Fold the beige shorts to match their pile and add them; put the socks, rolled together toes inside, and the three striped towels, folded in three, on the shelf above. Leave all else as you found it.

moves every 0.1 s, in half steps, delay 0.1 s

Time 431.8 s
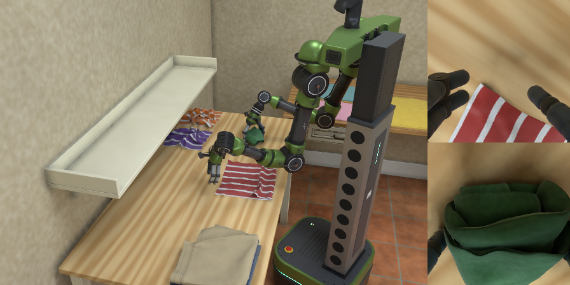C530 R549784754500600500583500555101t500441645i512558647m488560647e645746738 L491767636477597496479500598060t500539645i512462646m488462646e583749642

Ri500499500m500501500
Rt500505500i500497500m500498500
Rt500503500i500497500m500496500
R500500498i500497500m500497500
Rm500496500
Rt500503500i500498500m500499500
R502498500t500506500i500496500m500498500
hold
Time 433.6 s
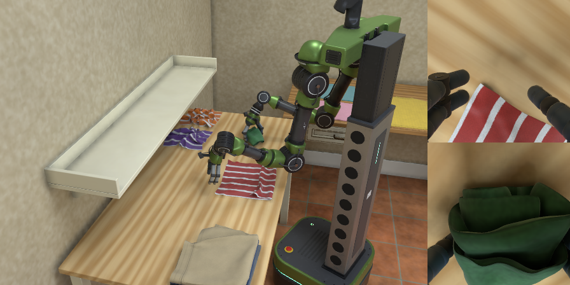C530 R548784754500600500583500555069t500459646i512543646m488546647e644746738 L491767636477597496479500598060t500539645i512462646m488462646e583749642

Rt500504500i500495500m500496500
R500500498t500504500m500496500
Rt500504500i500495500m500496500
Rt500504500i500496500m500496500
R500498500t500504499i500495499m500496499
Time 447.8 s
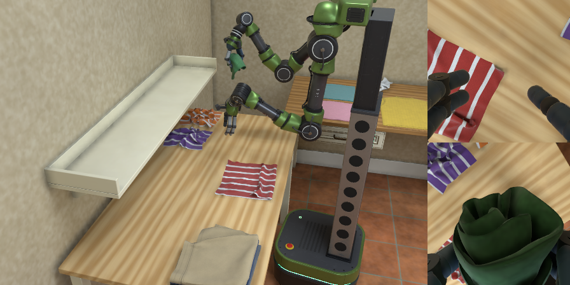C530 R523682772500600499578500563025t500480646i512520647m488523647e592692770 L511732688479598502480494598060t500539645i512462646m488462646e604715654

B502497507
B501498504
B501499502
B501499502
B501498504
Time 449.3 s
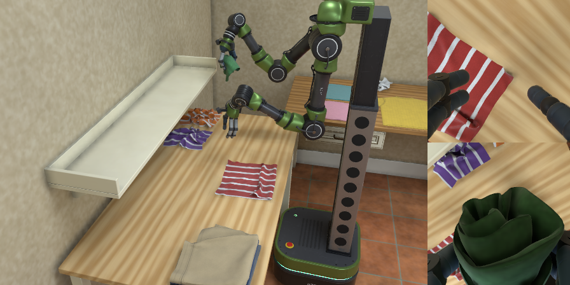C530 R514682765500600500570500571025t500480646i512520647m488523647e581692771 L511732680478598499469494595060t500539645i512462646m488462646e607715657

hold
hold
hold
hold
hold
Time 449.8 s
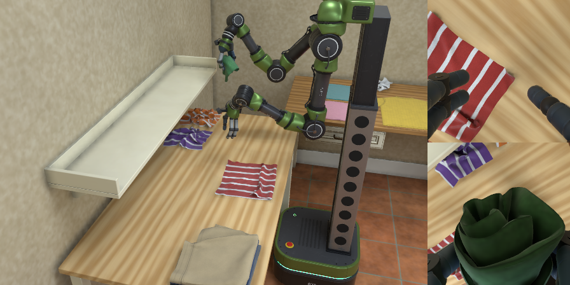C530 R513682765500600500570500572025t500480646i512520647m488523647e581692771 L512732679478598499468494595060t500539645i512462646m488462646e608715657

hold
R493500521500512500500
R486500538500522500500
R482500554500530500500
R479500555500532500500
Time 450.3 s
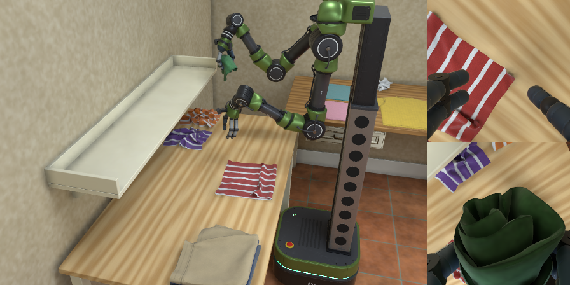C530 R511683769500600499575500566025t500480646i512520647m488523647e581692772 L512732679478598499468494595060t500539645i512462646m488462646e608715657

R479500557500532500500
R479500555502532500500
R479502555502532500500
R479500555502532502500
R479500555502532502500
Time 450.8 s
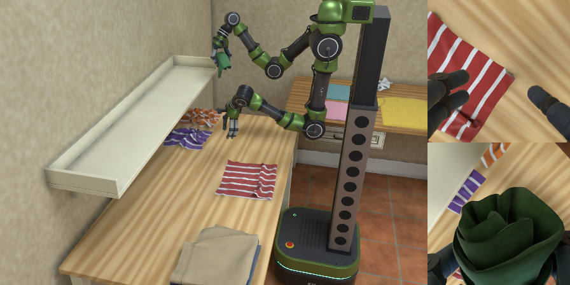C530 R506683781501600500589500545025t500480646i512520647m488523647e579690776 L512732679478598499468494595060t500539645i512462646m488462646e608715657

R479500555502532502500
R479502555500532500500
R479500555500532500500
R477500555500532500500
R478500553502530500500
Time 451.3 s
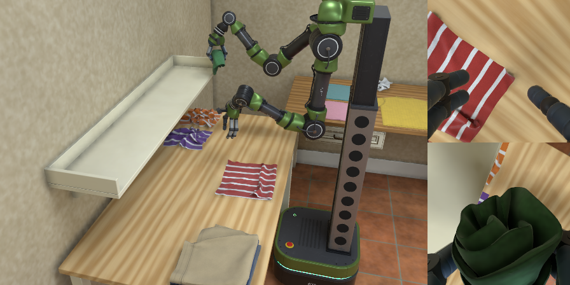C530 R500684795500600499598500519024t500480646i512520647m488523647e577687782 L512732679478598499468494595060t500539645i512462646m488462646e608715657

R472506540502520500500
R466512525
R461514516
R460516512
R460516512
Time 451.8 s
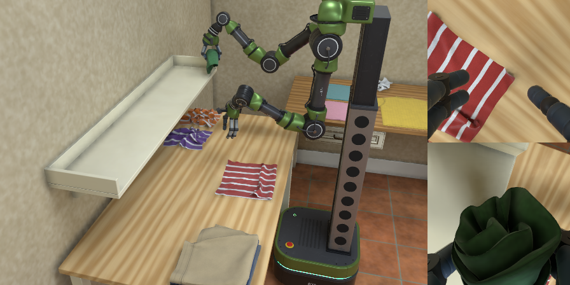C530 R492686802501600500599499510024t500480646i512520647m488523647e574683784 L512732679478598499468494595060t500539645i512462646m488462646e608715657

R460514512
R466512509
R473508502
R480508499
R480508497
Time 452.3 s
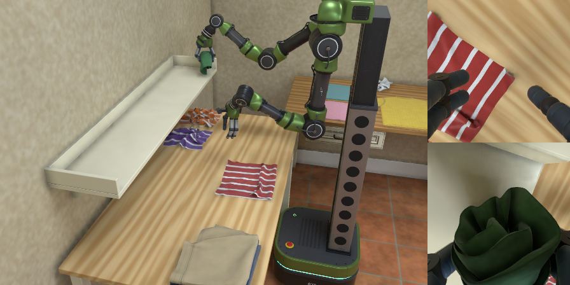C530 R484689803501600500599499510024t500480646i512520647m488523647e572680784 L512732679478598499468494595060t500539645i512462646m488462646e608715657

R480508497500500502500
R478506497
R478508497
R476510496
R476512496
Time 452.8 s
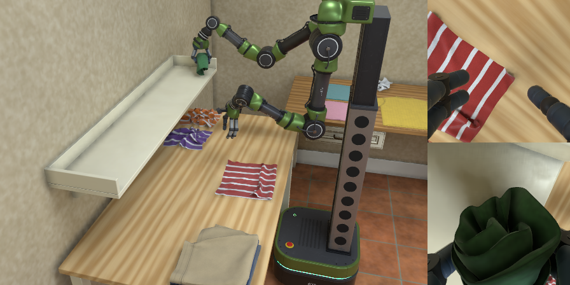C530 R479691803500600500599500510024t500480646i512520647m488523647e569677784 L512732679478598499468494595060t500539645i512462646m488462646e608715657

R476510496
R476510496
R476510496
R476512496
R478512497
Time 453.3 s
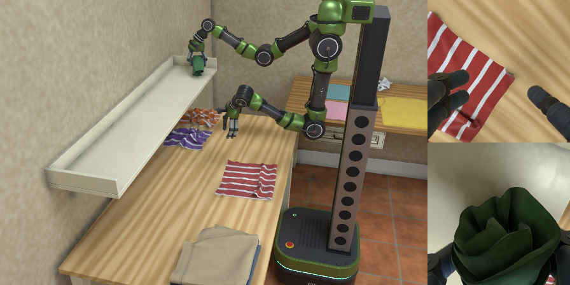C530 R473694802500600500599500510024t500480646i512520647m488523647e567674784 L512732679478598499468494595060t500539645i512462646m488462646e608715657

R480512497
R480512497
R480510497
R480510497
hold
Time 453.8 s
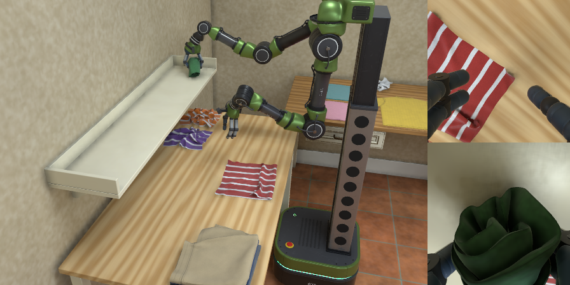C530 R467698802500600500599500510024t500480646i512520647m488523647e564670783 L512732679478598499468494595060t500539645i512462646m488462646e608715657

R496504499
hold
hold
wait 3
R500500500
R500504500
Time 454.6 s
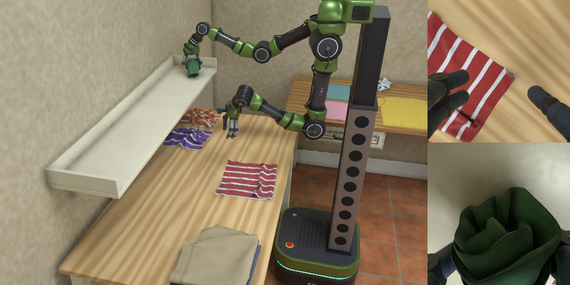C530 R466698802500600500599500510024t500480646i512520647m488523647e564670783 L512732679478598499468494595060t500539645i512462646m488462646e608715657

R498504500
R500504500
R498504500
R500504500
hold
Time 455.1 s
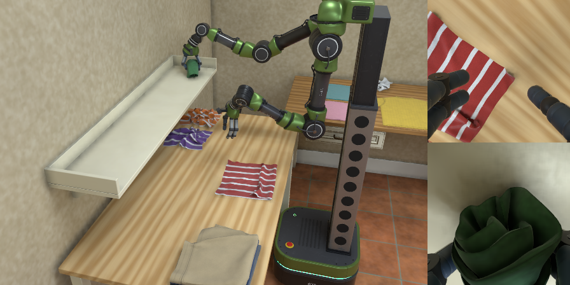C530 R465700802500600500599500510024t500480646i512520647m488523647e563669783 L512732679478598499468494595060t500539645i512462646m488462646e608715657

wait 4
R502498498
hold
hold
R504498499
hold
R504500499t500500499
R504500499500502500500t500499500m500498500
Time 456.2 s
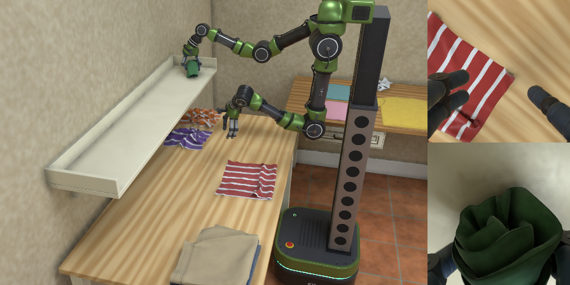C530 R465700801500600500599500510024t500480646i512520647m488523647e563669783 L512732679478598499468494595060t500539645i512462646m488462646e608715657

Rt500493500i500506500m500503500
Rt500492500i500507500m500504500
Rt500492500i500507500
Rt500496500i500503500
Rt500499500
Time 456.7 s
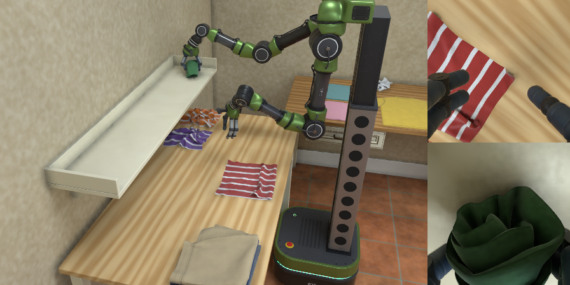C530 R465700801500600500600500510037t500472645i512526647m488526647e564669783 L512732679478598499468494595060t500539645i512462646m488462646e608715657

Ri500501500m500501500
Rt500498500i500503500m500503500
hold
hold
hold
Rt500497500i500503500m500503500
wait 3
Rt500497500i500503500m500503500
hold
R504498499
hold
